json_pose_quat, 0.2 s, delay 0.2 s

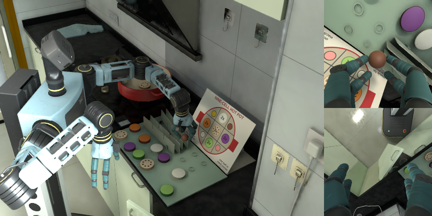R 329 -292 338, 0 0 -100, 0 100 0, 112, tips 19 -66 131, 19 66 131, -19 66 131, -19 -66 131. L 533 210 114, 12 16 -98, -98 15 -10, 32, tips 19 23 131, 19 -26 131, -19 -21 130, -19 21 130. Base. Camera 665 -1137 1213, -14 80 -58, 98 17 0
{"right": {"position": [0.329, -0.292, 0.338], "rotation": [0.000, 0.000, -1.000, -0.002], "gripper": 0.112, "thumb": [0.019, -0.066, 0.131], "index": [0.019, 0.066, 0.131], "middle": [-0.019, 0.066, 0.131], "ring": [-0.019, -0.066, 0.131]}, "left": {"position": [0.533, 0.210, 0.114], "rotation": [0.097, -0.651, 0.753, 0.021], "gripper": 0.032, "thumb": [0.019, 0.023, 0.131], "index": [0.019, -0.026, 0.131], "middle": [-0.019, -0.021, 0.130], "ring": [-0.019, 0.021, 0.130]}, "base": [0.000, 0.000, 0.000]}

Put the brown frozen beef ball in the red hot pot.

{"right": {"rotation": [0.000, 0.000, -1.000, -0.001]}, "left": {"position": [0.486, 0.305, 0.138], "rotation": [0.070, -0.770, 0.634, 0.002], "gripper": 0.017, "thumb": [0.019, 0.020, 0.130], "index": [0.019, -0.021, 0.130], "middle": [-0.019, -0.020, 0.130], "ring": [-0.019, 0.020, 0.130]}}
